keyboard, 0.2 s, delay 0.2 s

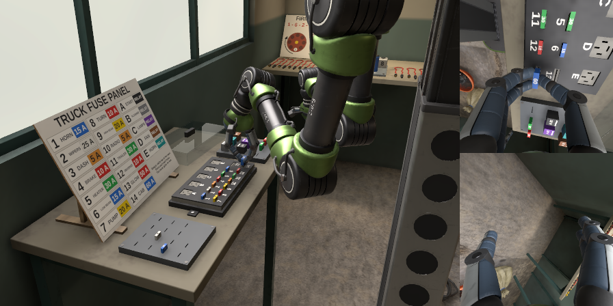R 282 571 1520, -12 78 61, -31 -61 73, 126, tips 0 -75 146, 12 74 147, -12 74 147. L 39 513 1111, 13 99 -5, -92 14 36, 3, tips 0 10 144, 12 -10 146, -12 -10 146. Base. Camera 572, 0 41 91, 100 0 0

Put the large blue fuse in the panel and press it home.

L> f7 s1 x3
